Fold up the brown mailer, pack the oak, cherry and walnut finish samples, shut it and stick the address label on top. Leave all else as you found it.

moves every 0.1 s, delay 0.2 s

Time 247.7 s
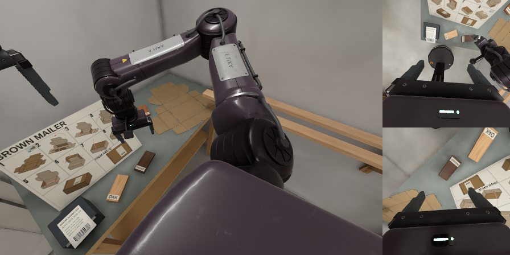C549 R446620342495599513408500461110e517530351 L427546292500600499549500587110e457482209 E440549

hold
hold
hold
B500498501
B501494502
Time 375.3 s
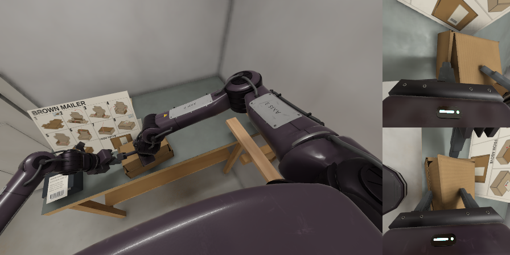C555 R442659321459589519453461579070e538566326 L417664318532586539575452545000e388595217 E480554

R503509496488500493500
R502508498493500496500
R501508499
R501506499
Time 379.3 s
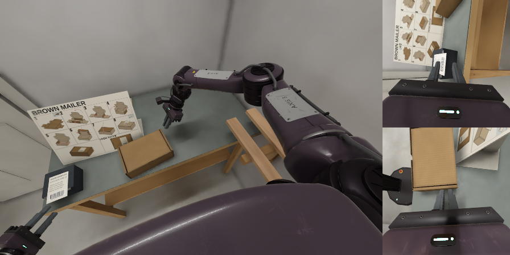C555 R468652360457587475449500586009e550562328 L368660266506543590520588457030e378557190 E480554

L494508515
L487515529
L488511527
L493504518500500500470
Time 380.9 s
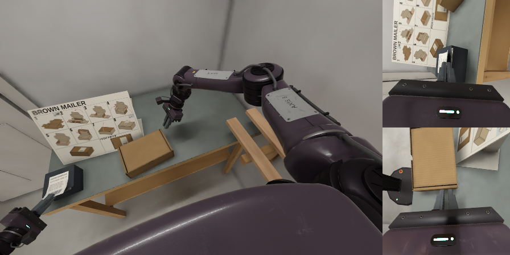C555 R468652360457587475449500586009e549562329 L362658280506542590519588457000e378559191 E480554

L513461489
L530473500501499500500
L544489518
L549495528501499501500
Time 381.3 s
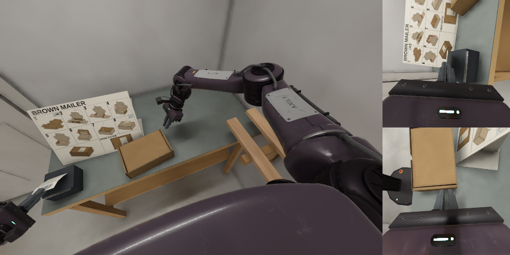C555 R468652359457587475449500586009e550562328 L363644280506543590519588457000e377544193 E480554

L550497529501498501500
L550497528501498500500
L550496528501498500500
L550495528
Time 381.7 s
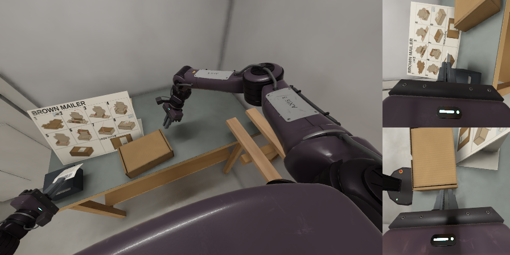C555 R468652360457587475449500586009e549562328 L383641291503541591520589459000e376546193 E480554

L550496527500499501500
L550497528501498501500
L550498528501498500500
L550500528
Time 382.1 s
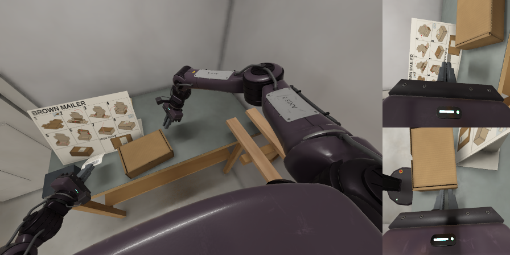C555 R468652359457587475449500586009e549562328 L405640304501540591520590460000e378561191 E480554

R501499499 L549502527501499500500
L549504527501498501500e530559521
L550504528501498501500
L550503528501498500500
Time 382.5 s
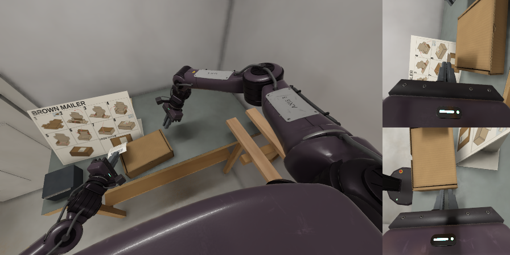C555 R468652359457587475449500586009e549562328 L427640317498539592521590462000e387588194 E480554

L546503525
L529501515500499500500
L510499504
hold
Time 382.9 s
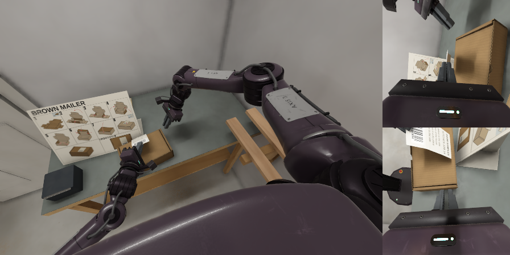C555 R468652359457587475449500586009e549561328 L448642330495538592521591464000e403609206 E480554

hold
hold
L500500499
L500500499
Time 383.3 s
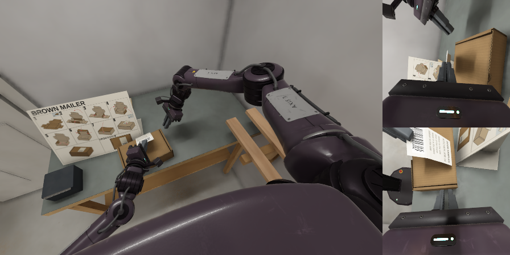C555 R468652359457587475449500586009e549562328 L450642331495538592522591464000e405611207 E480554

hold
hold
R484499489 L501514497
R467500479500499500500 L503528495
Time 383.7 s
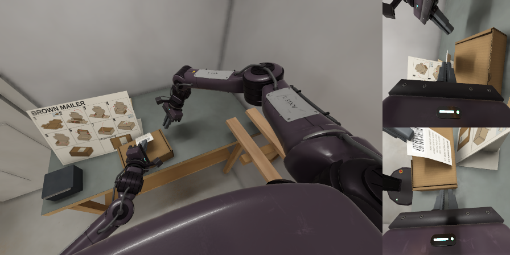C555 R468652359457587475449500586009e549562328 L450642331495538592522591464000e405611207 E480554

R461502475e472503496 L504528492499499499500
R462504476e471504495 L504522491497499498500
R465507478e471507492 L504517493496500498500
R470511480 L503514495496500498500
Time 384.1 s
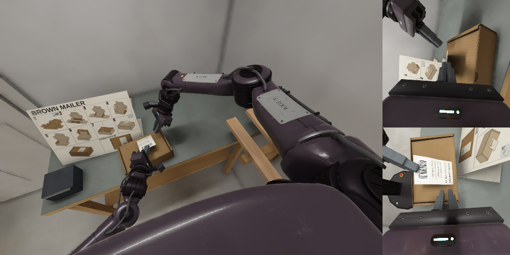C555 R454652351458587474448500586009e542562327 L451652329495540592523590463000e408612206 E480554

R479514486 L503511497497500498500
R487516491 L502508498498500499500
R494514495 L501504499
R500511497 L501500499499500500500
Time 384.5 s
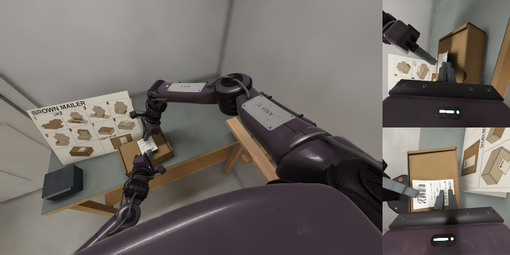C555 R442658344458587474448500586009e531566324 L452658328496544590526587458000e409613206 E480554

R502509499
R502508499 L501498499500500500516
L501498499
R502508499 L501499499
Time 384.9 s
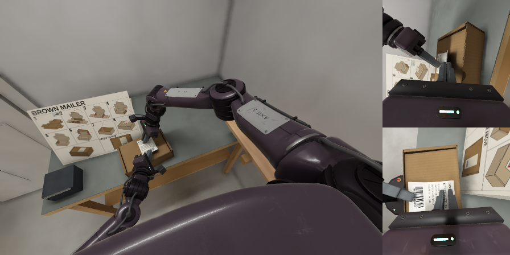C555 R440662344457587474448500586009e527569322 L452659328496545589526587457000e409613206 E480554

hold
hold
hold
hold
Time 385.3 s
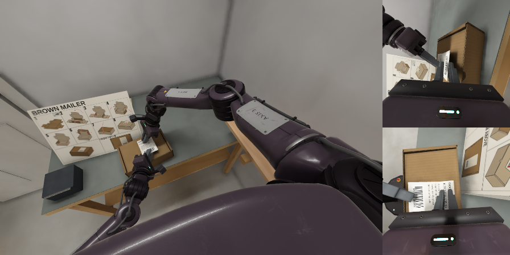C555 R440662344457586474448499586009e527570323 L452659328496545589526587457016e408613207 E480554

hold
hold
hold
L500499501
hold
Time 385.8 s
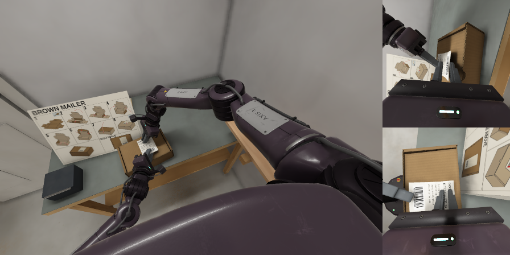C555 R440662344457586474448499586009e527570323 L452659328496545589526587457016e408613207 E480554

L500500501
hold
hold
L505494492
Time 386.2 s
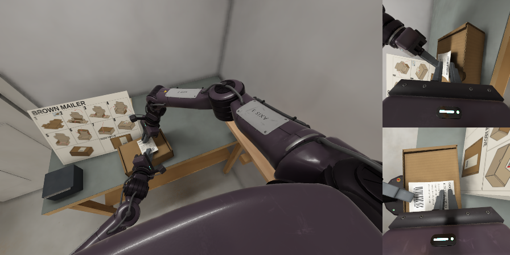C555 R440662345457586474448499586009e527570323 L452659328496545589526587457016e408613207 E480554

L508488483500500500524
L505483474
R502506498 L496479468
R502501498 L477481467e470471478
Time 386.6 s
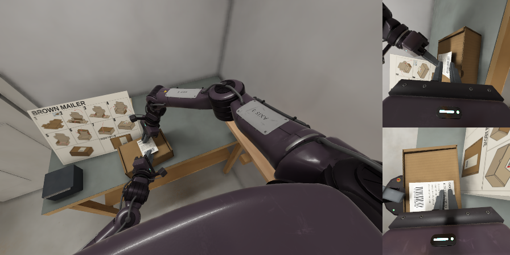C555 R440662344456586474448499586009e527570322 L454655323496545589526587457016e408613205 E480554

R503496496 L460485470
R510494484 L452487472
R516494474 L453486471
R515499479 L455485470
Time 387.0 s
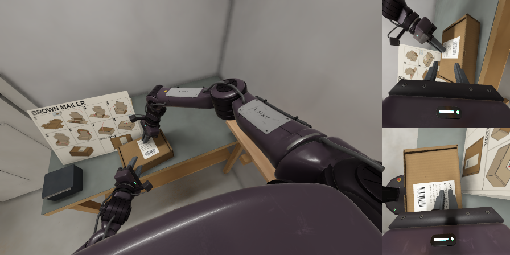C555 R442662342457587474449500586009e529569322 L442647309496545589526586457040e397600194 E480554

R508505490 L458487473
R502509497 L473493485
R500509500
R502507499 L500500501
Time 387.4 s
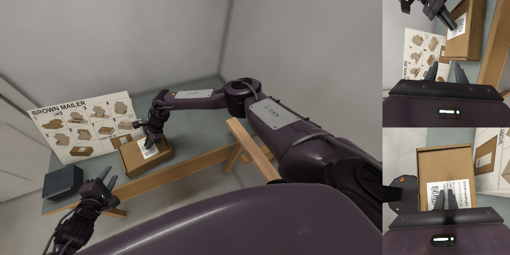C555 R446663336457587475449500586009e538570326 L422642297496545589526587457040e381572189 E480554

R502506499
R502501499
R503495497
R510492485
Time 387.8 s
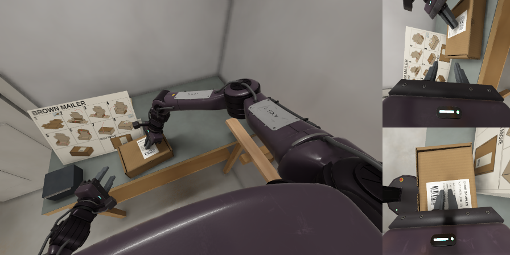C555 R445663336457587475448499586009e538571325 L421642297496545589526587457040e380570189 E480554

R517493474
R515500479
R507506490e502501500
R501509496
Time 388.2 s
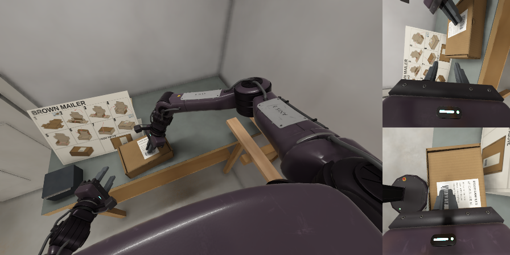C555 R450661328457587475449500586009e545571326 L422642297496545589526587457040e381569189 E480554

R499508499 L499500500
R501506500
hold
hold
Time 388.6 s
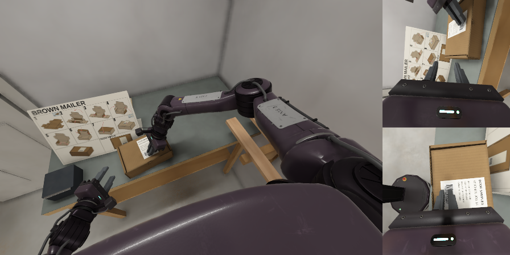C555 R450663328457587475448500586009e546571326 L421642297496545589526587457040e380569189 E480554

hold
R502497499
R504487501
R513473507
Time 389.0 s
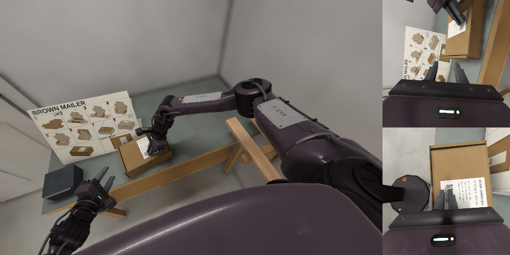C555 R450663328457587474448500586009e546571327 L421642297496545589526587457040e380569189 E480554

R526466512500500500531
R534467514
R538473513
R540475513
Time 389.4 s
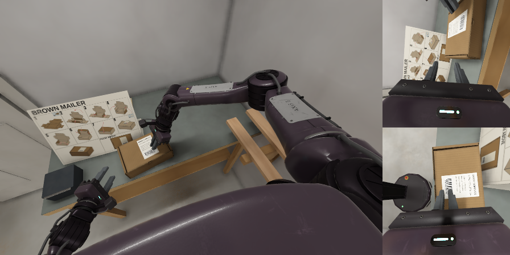C555 R456653330457587475449500586009e554566328 L422642297496545589526587457040e381569189 E480554

R540476513e531482498
R539476513
R537478512
R523486507
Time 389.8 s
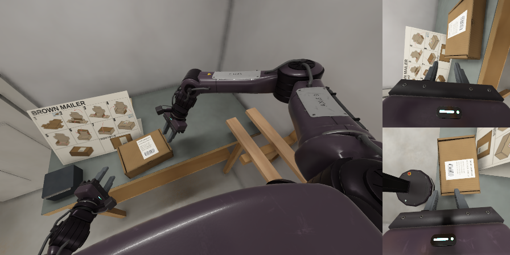C555 R475641338457587475449500586040e569559327 L421642297496545589526587457040e380569189 E480554

hold
hold
hold
hold
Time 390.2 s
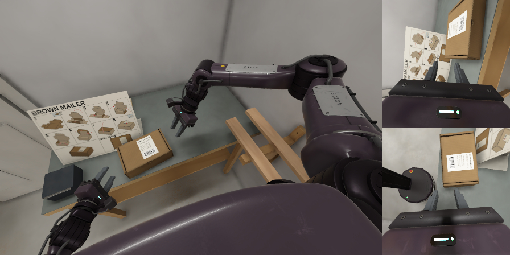C555 R483636340457587474449500586040e577555325 L421642297496545589526587457040e380569189 E480554

R501499499
hold
hold
hold
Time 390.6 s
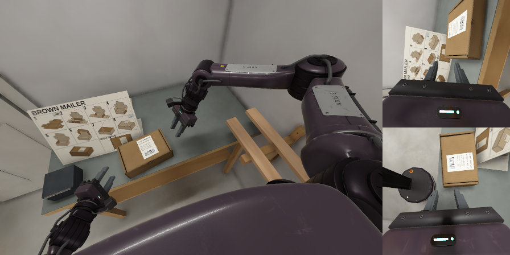C555 R483636340457587474449500586040e577555325 L421642297496545589526587457040e380569189 E480554

hold
hold
hold
hold
